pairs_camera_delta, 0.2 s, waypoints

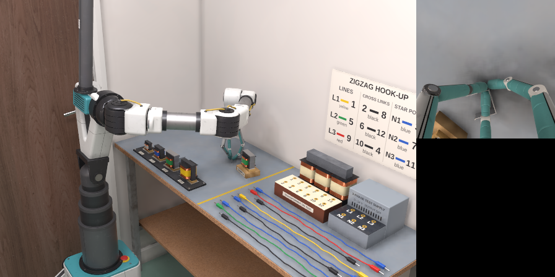R 106 85 2263, 0 91 42, 76 -27 59, 3, tips 0 -4 197, 8 5 200, -9 5 200. Base. Camera 1837, 0 -91 -42

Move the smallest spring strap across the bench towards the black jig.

position x=+0 y=-8 z=-4 grip=+4 thumb thumb_x=+0 thumb_y=-2 thumb_z=+0 index index_x=+2 index_y=+2 index_z=+0 middle middle_x=-2 middle_y=+1 middle_z=+0
